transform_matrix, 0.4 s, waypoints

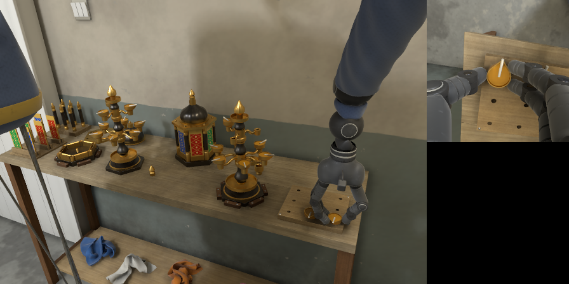R 687 -514 40, 0 0 -100, -37 93 0, 29, tips 0 -27 177, 15 24 178, -15 26 178. Camera -69 -799 643, 65 62 -44, 67 -74 -6
matrix: -0.929 -0.370 -0.005 0.687 -0.370 0.929 -0.004 -0.514 0.006 -0.002 -1.000 0.040; gripper: 0.029; thumb: 0.000 -0.027 0.177; index: 0.015 0.024 0.178; middle: -0.015 0.026 0.178

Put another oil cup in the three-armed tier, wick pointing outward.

matrix: -0.929 -0.370 -0.005 0.687 -0.370 0.929 -0.005 -0.514 0.007 -0.002 -1.000 0.040; gripper: 0.010; thumb: 0.000 -0.012 0.172; index: 0.015 0.014 0.175; middle: -0.015 0.013 0.175
